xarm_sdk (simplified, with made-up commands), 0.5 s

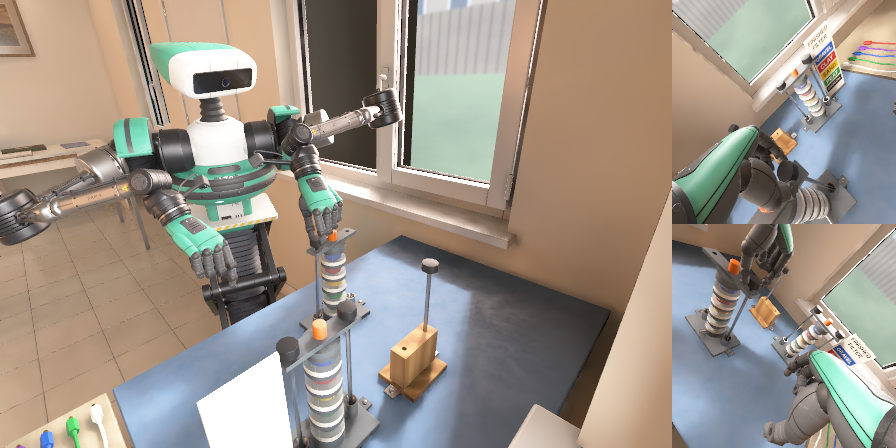R 453 -74 214, 1 0 -100, 76 64 1, 49, tips 15 3 124, 15 90 125, 6 44 75, -10 40 66, -22 39 59. L 464 143 254, -2 -2 -100, -99 -14 2, 15, tips 15 -25 124, 15 -66 125, 7 -44 70, -10 -41 61, -21 -40 56. Base. Camera 1095 -56 583, -85 33 -41, 38 92 -5
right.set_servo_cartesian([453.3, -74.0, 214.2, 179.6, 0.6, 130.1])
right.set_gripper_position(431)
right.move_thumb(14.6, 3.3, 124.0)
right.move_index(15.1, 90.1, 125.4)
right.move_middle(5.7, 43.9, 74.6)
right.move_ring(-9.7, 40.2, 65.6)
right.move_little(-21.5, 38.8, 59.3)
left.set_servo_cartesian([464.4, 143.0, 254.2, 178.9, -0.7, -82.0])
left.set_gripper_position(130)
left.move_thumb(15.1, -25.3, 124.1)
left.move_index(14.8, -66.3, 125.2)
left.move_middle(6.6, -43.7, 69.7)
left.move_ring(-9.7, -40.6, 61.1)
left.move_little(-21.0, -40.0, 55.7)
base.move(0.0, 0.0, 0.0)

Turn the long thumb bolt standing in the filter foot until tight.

right.set_servo_cartesian([453.2, -73.9, 214.4, 179.6, 0.7, 130.1])
right.move_thumb(14.7, 3.4, 124.0)
right.move_index(15.2, 90.3, 125.4)
right.move_middle(5.7, 44.0, 74.7)
right.move_ring(-9.7, 40.2, 64.9)
right.move_little(-21.4, 38.9, 59.3)
left.set_servo_cartesian([465.2, 144.3, 256.0, 180.3, -0.8, -139.0])
left.set_gripper_position(1)
left.move_thumb(16.2, -42.3, 119.5)
left.move_index(17.2, -49.4, 120.0)
left.move_middle(6.6, -43.8, 64.4)
left.move_ring(-9.7, -41.1, 57.9)
left.move_little(-20.8, -40.4, 52.8)
